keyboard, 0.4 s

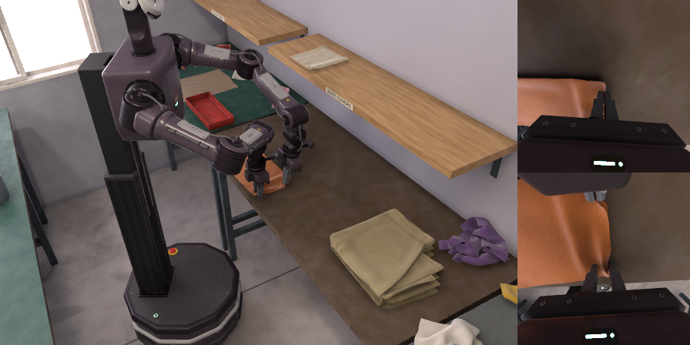R -79 1163 1450, -1 100 6, 44 6 -90, 21. L 27 1152 1501, -19 98 -1, 43 7 -90, 2. Base. Camera 1176, -4 59 80, 100 7 0

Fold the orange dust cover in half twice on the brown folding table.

R> a1 w2 i1 x10 L> x2
